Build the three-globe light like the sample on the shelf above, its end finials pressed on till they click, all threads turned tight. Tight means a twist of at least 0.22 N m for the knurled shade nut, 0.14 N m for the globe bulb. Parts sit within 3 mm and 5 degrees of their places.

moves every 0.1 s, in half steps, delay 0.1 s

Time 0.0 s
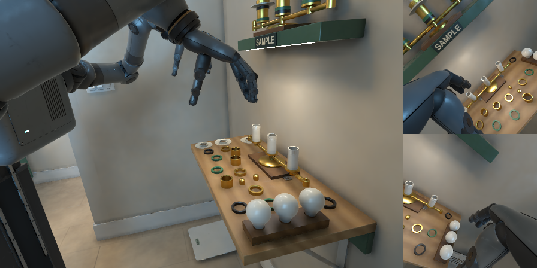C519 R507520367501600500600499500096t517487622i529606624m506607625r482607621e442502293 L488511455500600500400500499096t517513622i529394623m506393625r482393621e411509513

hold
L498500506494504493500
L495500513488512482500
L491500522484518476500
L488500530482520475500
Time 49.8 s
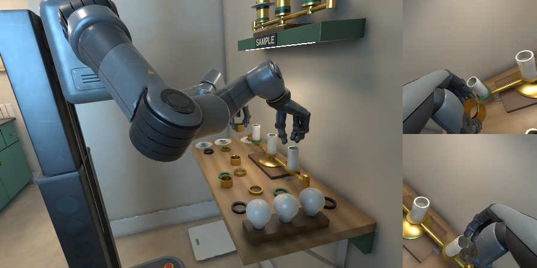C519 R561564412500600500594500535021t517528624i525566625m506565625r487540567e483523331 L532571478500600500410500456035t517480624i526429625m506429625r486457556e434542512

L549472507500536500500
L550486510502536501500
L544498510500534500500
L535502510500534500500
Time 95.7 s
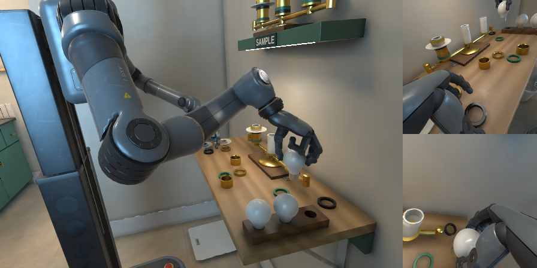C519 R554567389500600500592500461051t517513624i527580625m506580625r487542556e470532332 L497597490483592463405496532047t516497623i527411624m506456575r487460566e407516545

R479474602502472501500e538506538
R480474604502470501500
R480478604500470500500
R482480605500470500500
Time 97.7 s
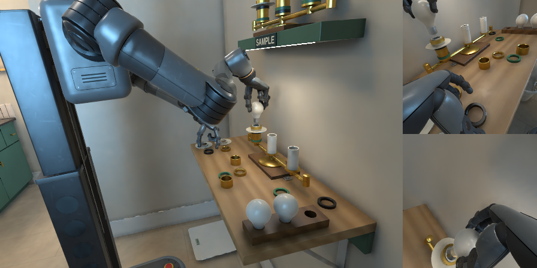C519 R551554479501600500585499553051t517513624i527580625m506580625r486542556e502525381 L497597490483591463405496532047t516497623i527411624m506456575r487460566e407516546

hold
R496504498
R494510498
R494514498
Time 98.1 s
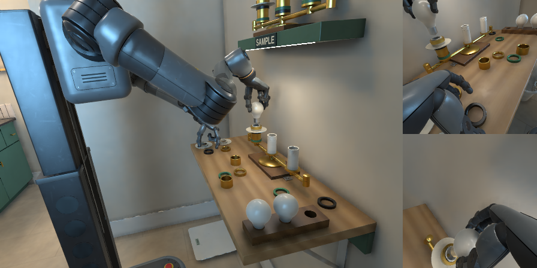C519 R551554479500600500585500553051t517513624i527580625m506580625r487542556e502526381 L497597490483591463405496532047t516497623i527411624m506456575r487460566e407516546

R498514499
R500516500
R500516500
R503514499
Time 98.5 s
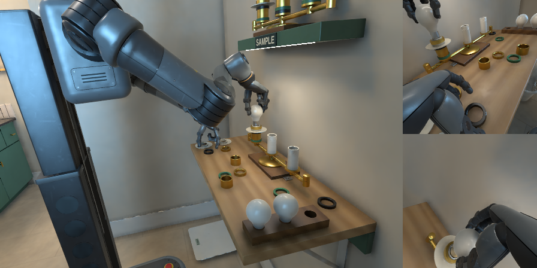C519 R550558479500600500585500553051t517513624i527580625m506580625r487542556e501527381 L497597490483591463405496532047t516497623i527411624m506456575r487460566e407516546

R503510499500506500500
R500506500500538500500
R501504498500574500500
R501504498498588499500e485500567
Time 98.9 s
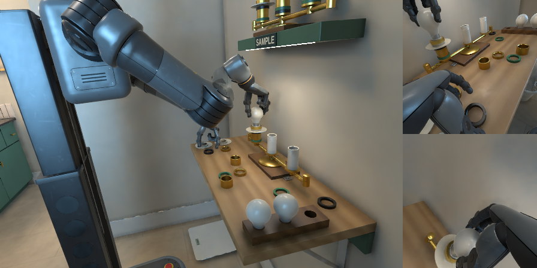C519 R551559479500600501591499542050t516513624i527580625m506580625r487542556e500528383 L497597490483592463405496532047t516497623i527411624m506456575r487460566e407516546

R501504498498584499500e504478562
R501504498498554499500
R501502498500520500500e505490515
hold
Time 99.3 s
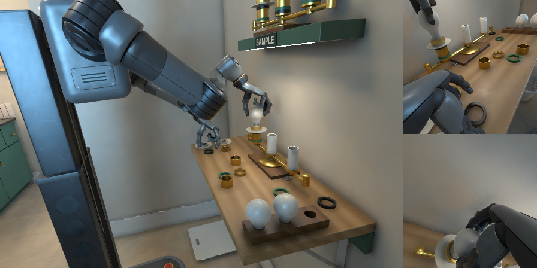C519 R551560479500600500599500487050t516513624i527580625m506580624r487542556e499526396 L497597490483591463405496532047t516497623i527411624m506456575r487460566e407516546

hold
R482494501t500510499i500495500m500494499e506494496
R466486499t500503500i500498500m500498500e511492489
R462486476t499497500i500498500m500498500e508504471
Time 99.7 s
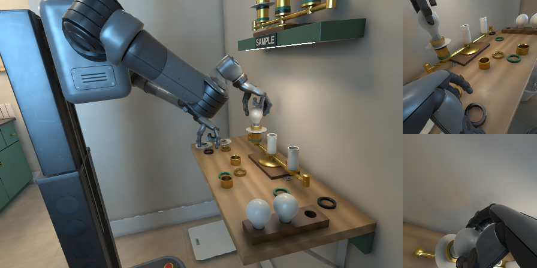C519 R550559479500600501599500486051t517515624i527583625m506583625r487542556e500525395 L497597490483591463405496532047t516497623i527411624m506456575r487460566e407516546

R459488453t499494500i500495500m500496499e500516452
R442490458t500494500i499492500m500499499
R425492482t500495500i499491500m500502500 L492496499
R419498512t500493500i499494500m500506500r500499502 L497500503
